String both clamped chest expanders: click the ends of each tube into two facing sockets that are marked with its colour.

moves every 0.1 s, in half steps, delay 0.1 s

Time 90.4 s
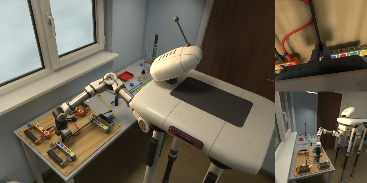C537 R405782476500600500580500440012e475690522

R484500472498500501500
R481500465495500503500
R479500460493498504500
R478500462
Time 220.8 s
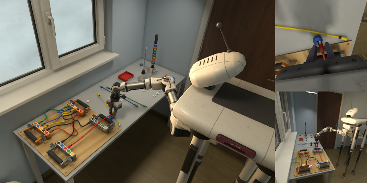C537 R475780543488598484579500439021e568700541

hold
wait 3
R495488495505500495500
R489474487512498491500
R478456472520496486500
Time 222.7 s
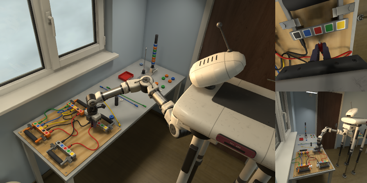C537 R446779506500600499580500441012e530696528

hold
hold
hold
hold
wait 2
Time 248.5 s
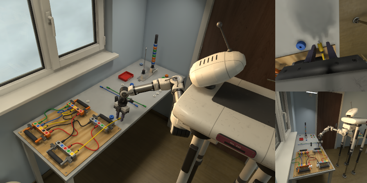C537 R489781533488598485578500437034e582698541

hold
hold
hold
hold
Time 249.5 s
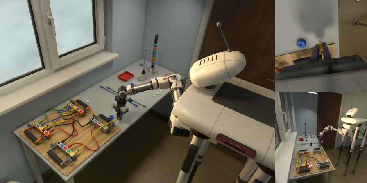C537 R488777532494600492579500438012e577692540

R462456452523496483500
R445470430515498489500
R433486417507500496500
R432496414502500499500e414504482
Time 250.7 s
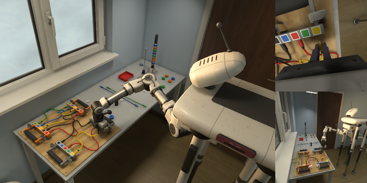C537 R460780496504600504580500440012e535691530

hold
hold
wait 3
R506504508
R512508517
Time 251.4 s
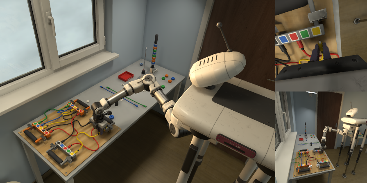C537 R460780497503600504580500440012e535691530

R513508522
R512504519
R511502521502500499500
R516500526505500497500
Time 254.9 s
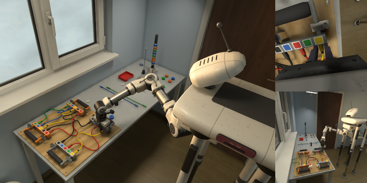C537 R463781501503600504580500439021e539691532

R497454495500496500503
R510432517500486502500
R532430547498474500500
R553452580498458500500
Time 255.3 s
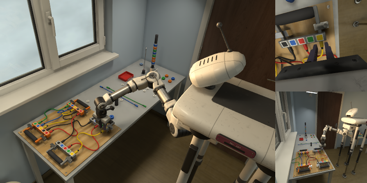C537 R466770505502600505585500447024e545685533

R566484597498448500500
R572502607498444500500
R574504607496442499500
R574506607496442499500
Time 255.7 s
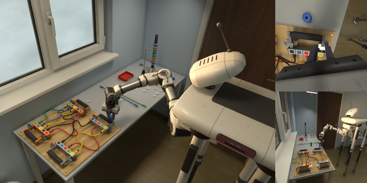C537 R479768525501600504598500482024e564685538

R574510607498442500500
R572516607498442500500
R572520605498440500500
R572522605498440500500
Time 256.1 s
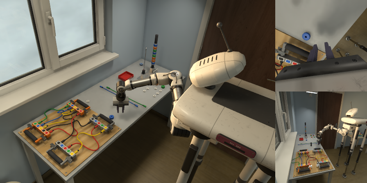C537 R492770544499600502599500517024e577687539

R572522605498442500500
R574522607499442498500
R574522606499442498500
R571520603500442498500
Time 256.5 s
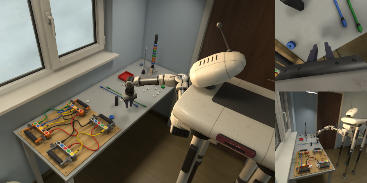C537 R508775568499600500581500558024e591694539

R568520596500446500500
R554516578500456500500
R539512554500468500500
R518504529500482498500
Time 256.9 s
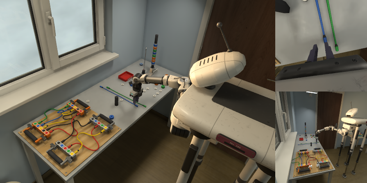C537 R518778583499600500561501579024e594698539

hold
hold
hold
R500500500
hold
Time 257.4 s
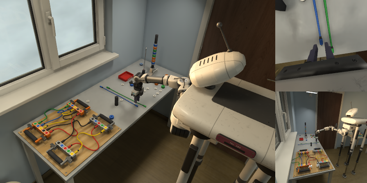C537 R520779586500600500557500582024e594699539

hold
R500512498500506500500
R500526498500510500500
R500546498500512500500
R500554498500510500500
R500552498500506500500
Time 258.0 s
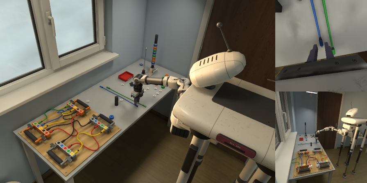C537 R520785585500600500562500578024e594703540

R500540500
R500524500
hold
R500506500
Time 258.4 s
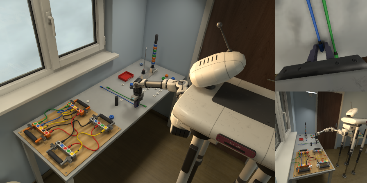C537 R520791585500600500564500577024e593705540

hold
hold
R500506500500500500476
hold
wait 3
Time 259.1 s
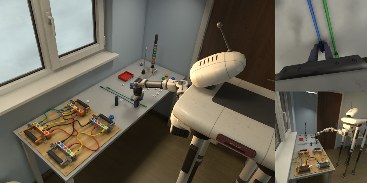C537 R520791585499600500563501577014e593705540

hold
hold
hold
R501482502
R499452506
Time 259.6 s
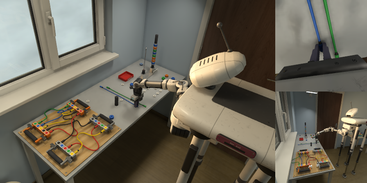C537 R520790585500600500564500577012e593705540

R492408506
R488378506e501448496
R486362505e497436493
R488360506e494436492
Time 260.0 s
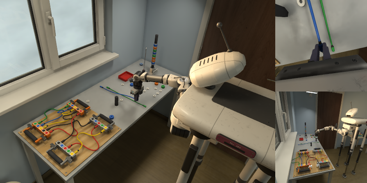C537 R519772586500600501563500577012e594698539

R488358507
R488358507
R486360507
R488360506
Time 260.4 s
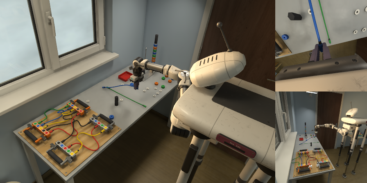C537 R516744588500600500563500577012e592685537

R488360506
R486358505500502502500
R484360496500508500500
R483370484498514500500
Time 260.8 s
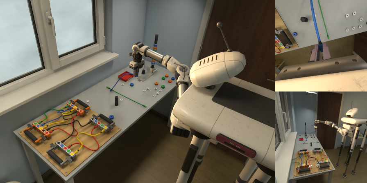C537 R514712589500600500565500576012e583670534

R478402452497532497500
R475442424495550495500
R470476407493558494500e508476485
R471492403493560496500e514490493
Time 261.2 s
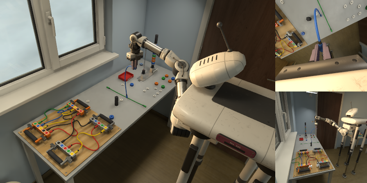C537 R509698578502600498582500558012e580662530

R471500403491562496500e516504500
R471500403490562498500e514506503
R471502403490562498500e513512505
R469502402492562500500e511510505
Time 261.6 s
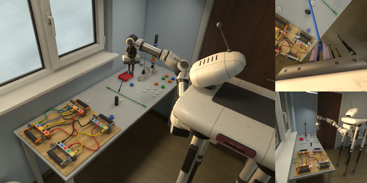C537 R503697556501600491599500514012e583662530

R461500403492562500500e501512506
R448498404492560500500e486510507
R423500406491558502500e458516511
R401500415491556502500e435512507
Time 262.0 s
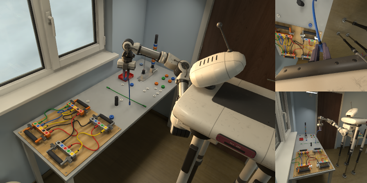C537 R493697536496599486596500473012e580664531

R381500431493546503500e407510503
R368498449495536503500e385516498
R364502460498526501500e376516487
R362504466497522503500
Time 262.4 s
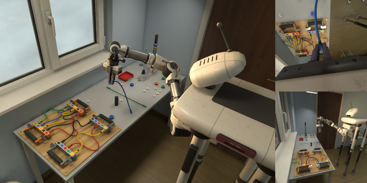C537 R467697525491598483585499448012e558667530

R368504457497516505500
R378508443494512507500
R394514424489508510500
R407520413487506513500
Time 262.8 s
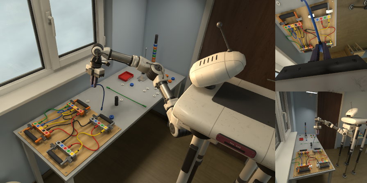C537 R445698515486597480581499441012e541668525

R419530407485502513500
R425542407485500513500
R433558410485500513500
R439570418485500511500
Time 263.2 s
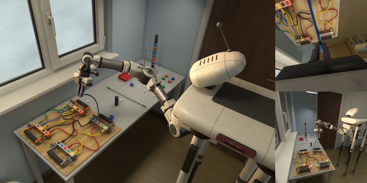C537 R427707494477592469580500440012e528675520

R445584428488500509500
R451594435492500506500
R461604448
R469610456
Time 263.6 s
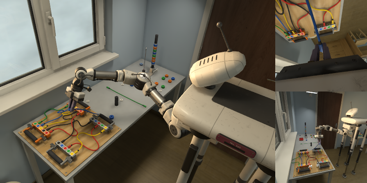C537 R418722482473589464580500440012e522683519

R477616468505500497500
R482620473510500494500
R486620480520500486500
R491620486529500480500
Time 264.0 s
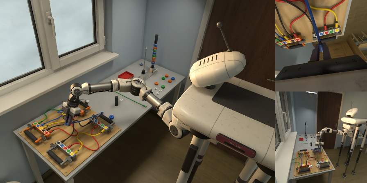C537 R414746475476591467580500440012e516692517

R496610493537500474500
R500596498540500470500
R502572500536500476500
R502550500527500482500
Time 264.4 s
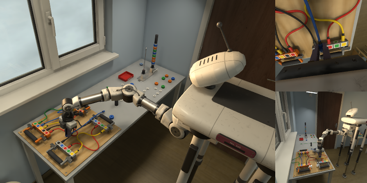C537 R413767474494599491580499440012e504696504

R501526502515500489500
hold
hold
hold
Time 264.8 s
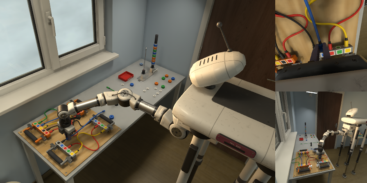C537 R413772474500600500580500440012e499698496

hold
R500500500
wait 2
R500522500
R498542500
R494550492
R489540485
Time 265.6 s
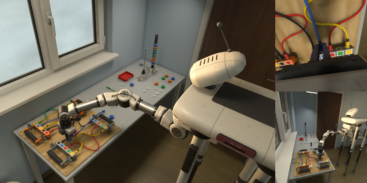C537 R413776474500600500580500440012e498700496

R486522480
R486508480
R487500478500500502500
R486500470497500503500
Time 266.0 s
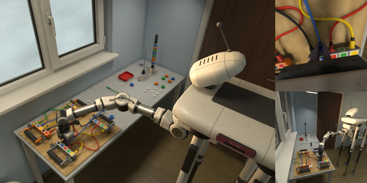C537 R411782471501600500580500440012e496704492

R482500463495500505500
R479500456
R479500456
R484502463
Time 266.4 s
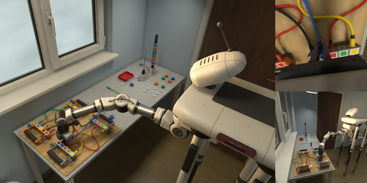C537 R409782469501600501579500439012e495705489

R491500477
R496500489495498503500
R500500498
R505500505498498500500
